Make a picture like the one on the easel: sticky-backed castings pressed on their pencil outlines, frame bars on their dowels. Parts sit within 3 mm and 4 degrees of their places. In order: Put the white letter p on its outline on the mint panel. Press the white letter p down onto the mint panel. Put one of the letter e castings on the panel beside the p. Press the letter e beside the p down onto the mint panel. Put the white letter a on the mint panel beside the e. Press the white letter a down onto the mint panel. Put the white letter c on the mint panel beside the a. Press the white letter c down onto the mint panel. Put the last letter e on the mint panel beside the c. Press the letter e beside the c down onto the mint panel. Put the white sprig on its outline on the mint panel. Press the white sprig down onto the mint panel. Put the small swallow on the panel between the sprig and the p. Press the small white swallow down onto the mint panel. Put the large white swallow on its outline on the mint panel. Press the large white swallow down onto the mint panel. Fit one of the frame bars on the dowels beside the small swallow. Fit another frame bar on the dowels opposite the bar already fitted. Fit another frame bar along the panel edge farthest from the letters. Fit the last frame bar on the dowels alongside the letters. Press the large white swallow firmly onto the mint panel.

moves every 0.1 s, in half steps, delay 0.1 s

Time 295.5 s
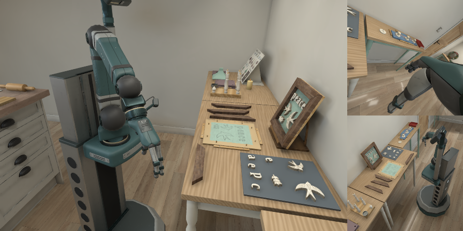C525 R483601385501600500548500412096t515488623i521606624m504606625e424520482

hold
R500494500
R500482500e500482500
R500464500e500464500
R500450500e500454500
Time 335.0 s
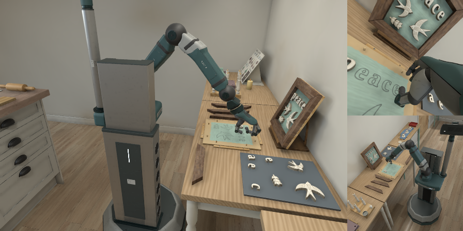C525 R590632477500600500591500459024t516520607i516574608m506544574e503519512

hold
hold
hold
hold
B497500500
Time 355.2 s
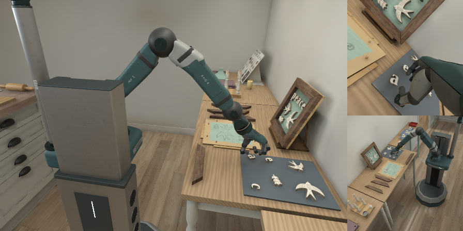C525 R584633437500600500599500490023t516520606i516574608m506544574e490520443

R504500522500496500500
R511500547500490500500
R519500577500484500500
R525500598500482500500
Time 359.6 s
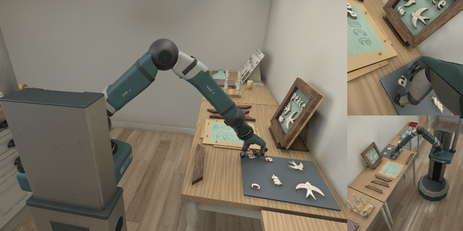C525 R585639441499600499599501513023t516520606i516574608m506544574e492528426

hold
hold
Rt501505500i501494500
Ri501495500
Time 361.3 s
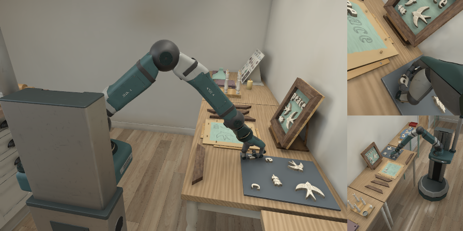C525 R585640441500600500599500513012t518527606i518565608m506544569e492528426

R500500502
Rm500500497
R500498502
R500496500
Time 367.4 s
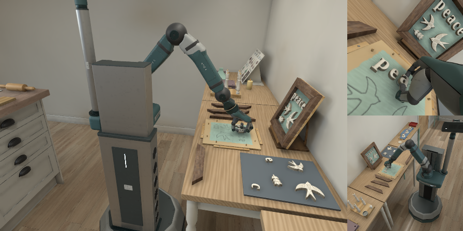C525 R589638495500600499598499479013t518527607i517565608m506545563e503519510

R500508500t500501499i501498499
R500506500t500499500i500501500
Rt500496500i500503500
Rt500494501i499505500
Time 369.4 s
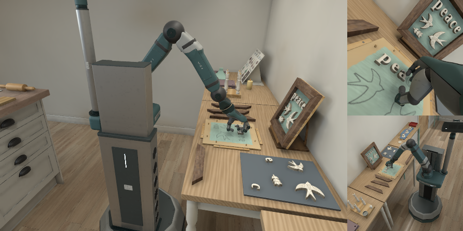C525 R583638494500600499597500478021t516522606i517572607m506543574e500517511

hold
hold
hold
R496492502i499501503
R498476498
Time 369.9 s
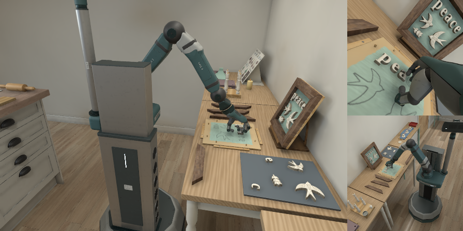C525 R583638494501600499597499478020t516522606i517571606m506543574e500517511

R507468484500502500500i500500502
R518472469500506500500t500498500i500502500
R528484451502510500500i500502499
R533496440502512502500
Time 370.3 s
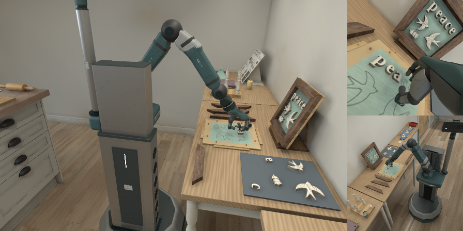C525 R585633491500600499597499476021t516522606i517573609m506543574e498515510

R529500445502510502500
R522500459500508500500
R511500479
hold
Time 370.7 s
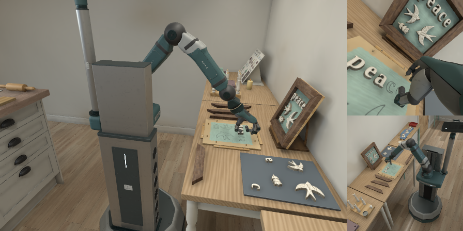C525 R591633481499600500595501469024t517520606i516574608m506543574e502519506

R498500498
R498500498500500500500
hold
B495500500
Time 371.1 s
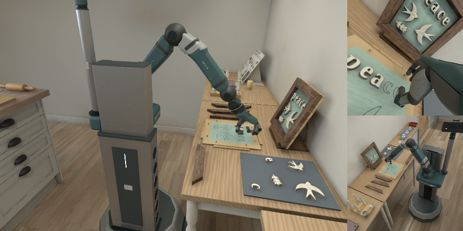C525 R591632480499600500595501468024t517520606i516574608m506543574e502519506

B485500500
B474500501
B463500502
B454500503
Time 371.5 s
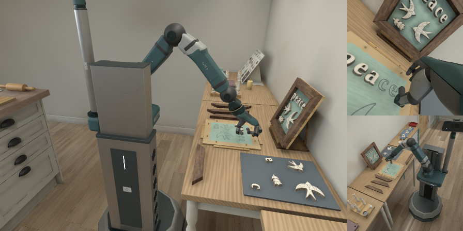C525 R589632473499600500595501468024t517520606i516574608m506543574e500519497

B445500503
B439500503
B434500503
B430500503
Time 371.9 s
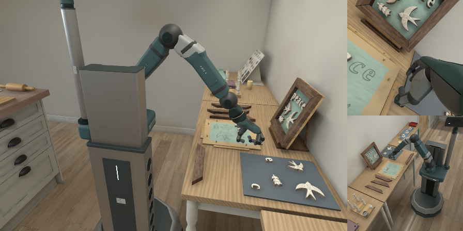C525 R585633455499600500595501469024t517520606i516574608m506543574e496519480

B428500503
R500500500 B428500503
B430500504
B433500504
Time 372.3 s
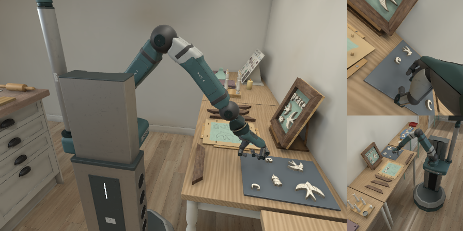C525 R580632427499600500595501470024t517520606i516574608m506543574e490519452

B438500503
B445500502
B454500502
B463500502
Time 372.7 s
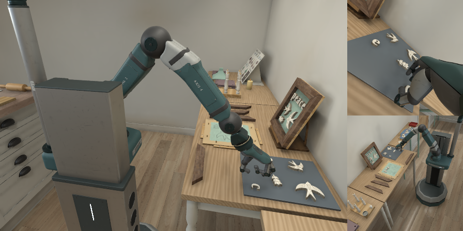C525 R575633403499600500596501471024t517520606i516574608m506543574e485519427

B474500501
B484500501
hold
hold
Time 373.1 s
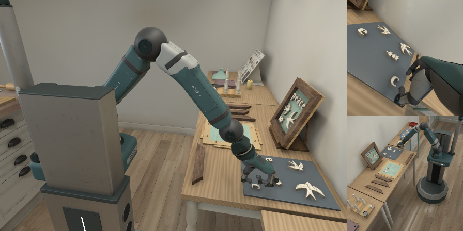C525 R572633393499600500596501471024t517520606i516574608m506543574e483519416

hold
hold
hold
hold
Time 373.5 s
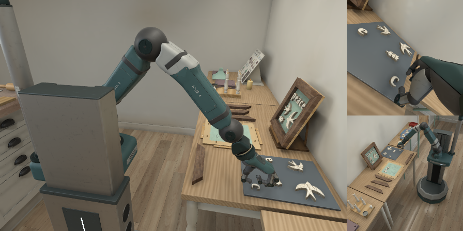C525 R573633393499600500596501471024t517520606i516574608m506543574e483519416

hold
R503508510502502498500
R504516520506504496500
R505526518
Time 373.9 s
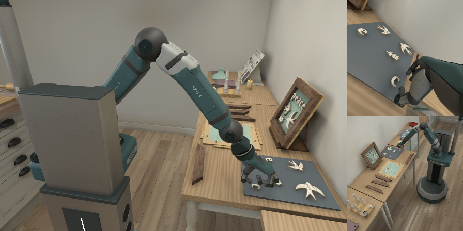C525 R573634394500600501595500470024t517520606i516574608m506543574e483519416

R503528510504502498500
R502528504
R500526502
R500516500500500500500
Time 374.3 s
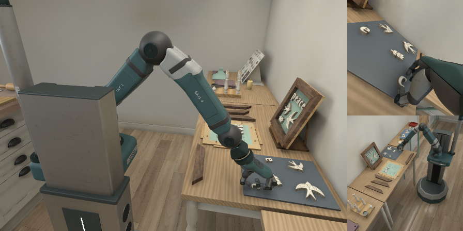C525 R573639396501600503595500469024t517520606i516574608m506543574e486521416

hold
R500500500
Rt500505500i500495500
hold
Ri501495500
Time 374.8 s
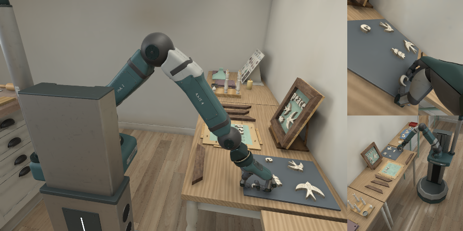C525 R573640396501600503595500469021t516522606i517572608m506543574e488522416

Ri501495500
Rt501502500i501495500
Rt500498500i500499500
Rt500501499i500498499m500500498
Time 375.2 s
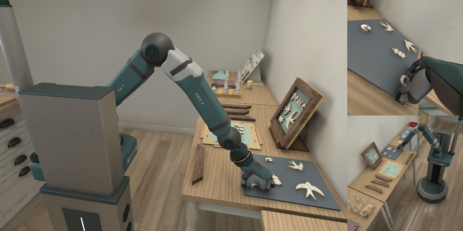C525 R573641396501600503595500469015t517525607i518567608m506543574e488522416

Rt500505498i500496497m500500497
Rt501509497i501492496m500500497
Ri501492497m500500497
Rt501508498m500500497
Rm500500497
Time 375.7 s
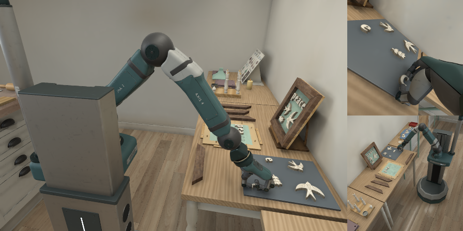C525 R573640396501600503595500469013t517526606i518565607m506544570e488522416

Rm500500497
Rm500500497
hold
R500498500i502491497m500500497
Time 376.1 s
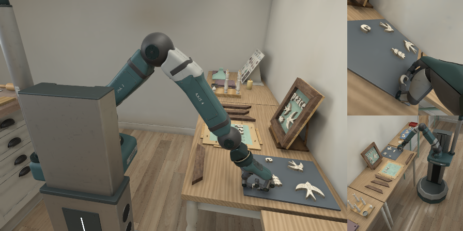C525 R573640396501600503595500469013t517527607i517566607m506544567e488522416

R500496500
R500492500
R500478502m500501498
R500466506
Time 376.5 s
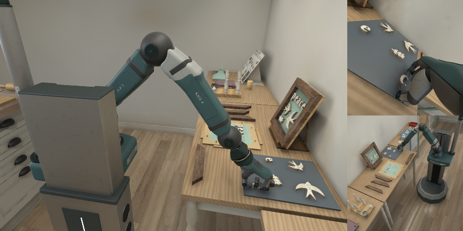C525 R573639396501600503595500469013t517527607i518565608m506544564e487522416

R498468526500496500500
R496482548500490500500t500506497i501493497
R496492572500486502500
R496498584500484502500
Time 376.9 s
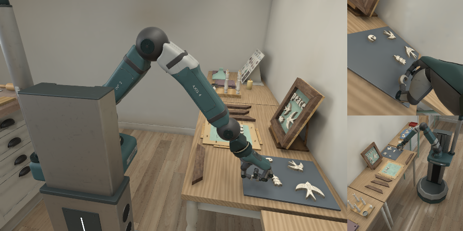C525 R573634402501600503596500473013t517527607i518565608m506545563e484519419

R498500576500484500500t500505497
R498500556500488500500
R500500532
hold
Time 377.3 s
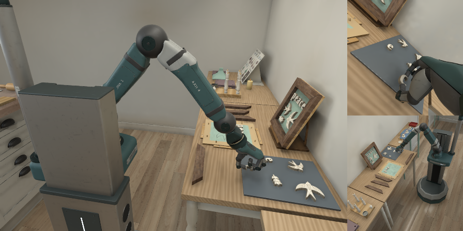C525 R572634415500600503598500482013t517527607i518566608m506545563e483518424

hold
hold
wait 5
B503500500
B511500500
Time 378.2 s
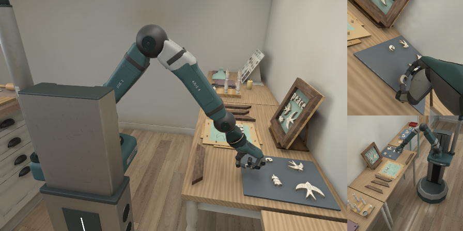C525 R572634416500600503598501482013t517527607i518566608m506545563e483518424

R500500502 B523500499
B536500499
B548500498
B557500497
